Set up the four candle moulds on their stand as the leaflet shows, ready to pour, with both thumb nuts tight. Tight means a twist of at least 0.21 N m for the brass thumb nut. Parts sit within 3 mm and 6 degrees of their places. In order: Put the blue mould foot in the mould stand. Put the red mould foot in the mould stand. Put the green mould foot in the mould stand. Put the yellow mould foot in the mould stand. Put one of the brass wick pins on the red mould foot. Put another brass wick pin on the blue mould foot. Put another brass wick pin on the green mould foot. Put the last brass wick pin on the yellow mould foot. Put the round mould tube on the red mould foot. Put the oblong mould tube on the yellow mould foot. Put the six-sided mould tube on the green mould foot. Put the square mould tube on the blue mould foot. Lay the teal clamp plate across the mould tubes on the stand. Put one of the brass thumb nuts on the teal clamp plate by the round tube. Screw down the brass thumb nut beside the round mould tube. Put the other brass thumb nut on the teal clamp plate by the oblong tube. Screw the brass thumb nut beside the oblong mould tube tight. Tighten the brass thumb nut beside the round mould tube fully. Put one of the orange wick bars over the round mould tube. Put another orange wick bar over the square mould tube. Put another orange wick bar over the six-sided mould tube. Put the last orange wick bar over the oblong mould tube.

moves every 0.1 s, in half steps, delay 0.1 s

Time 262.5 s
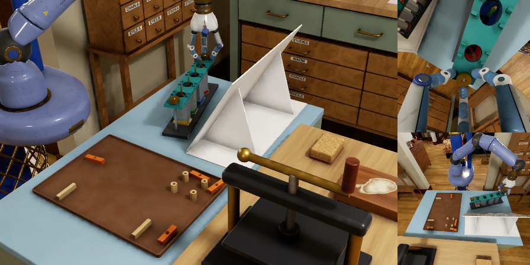C533 R503683635500600500412501548035t500474646i522513647m478512646e427598611

hold
Rt500504500i496497500m504498500
R500500500500510500500
R500498500500548500500t500504500i495497500m504498500
R500498500500588500500t500504500i495497500m504498500
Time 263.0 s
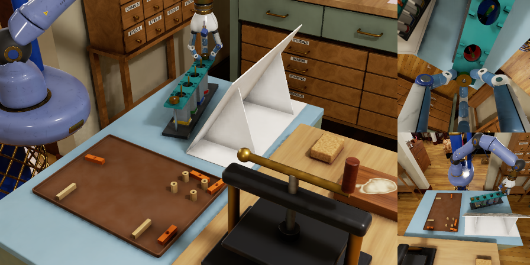C533 R503683635500600500416500554029t500477646i520511647m481511646e427598612

R500500500500606500500t500504500i499500499m499500500e494504523
R500500500500610500500t500501500i497499499m501499500
R500500500500612500500t500504498i491497496m507495497
R500500500500612498500t500508496i485494494m513492494
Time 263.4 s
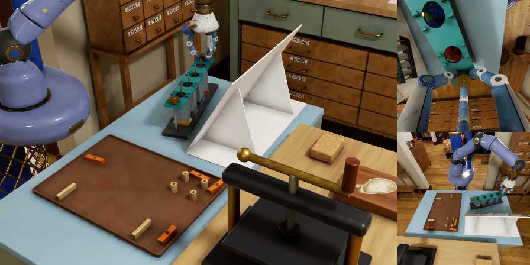C533 R502683635500600500477500597027t500479647i519509647m481511647e426599615

R502500500500612498500t500511495i484493492m514491492
R500498500500610500500t500508496i486497494m509491494e493508525
R502498500500612500500t500509496i483500494m508487494
R502498500500612500500t500510496i482501494m508485494
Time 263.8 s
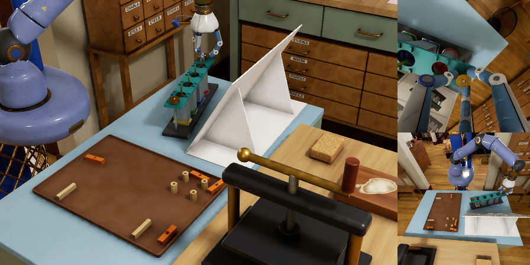C533 R502683635500600500556500583024t500480646i519504646m486514646e425600620

R500498498500612498500i482502494m508485494
R500498498500612498500i482503494m508484494
R500498498500612500500e496512522
R502498498500612500500m508483493
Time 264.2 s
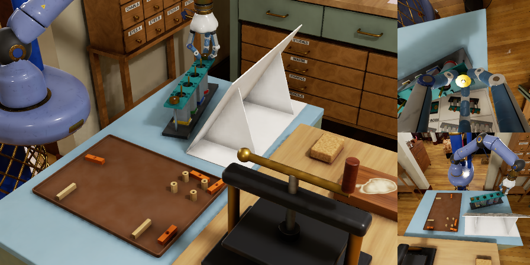C533 R502683636500600500600500506024t500480646i518506646m484513647e424602625

R500498498498612500500
R500498498500608500500
R500498498500582500500i483504494m508483492
R498498498500554500500
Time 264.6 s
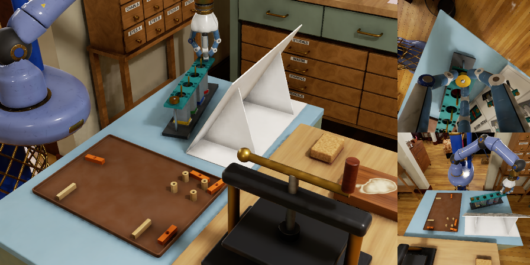C533 R503683636500600500578500438024t500479646i517506646m483513647e423605628

R500500500500498500500
hold
R498498498
R498498498
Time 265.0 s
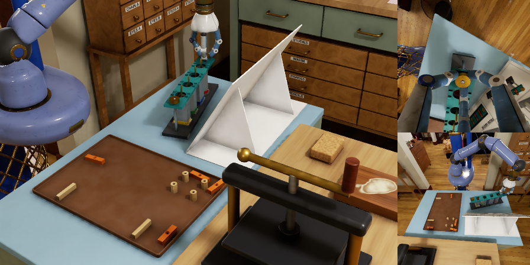C533 R503683636500600500579500439024t500480646i516508646m481511647e423604628

hold
Rt500509496i489498495m512489493
R498498498500500500500t500504498i494500498m505494497
R498498498500498500500t500499500i500501500m499500500
R496498498i500501500
R496498498500498500500t500499500i501502500m498500500
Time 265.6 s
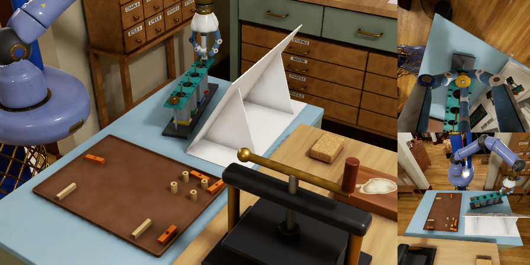C533 R503683636500600500580500440027t500478646i518508647m481513647e423604628

R496498498500518500500t500498500i501502500m498500500
R498500498500548500500t500496500i502502499m496502500
R498500498500568500500t500497500i501502499m497501500
R498500500500572500500i501502499
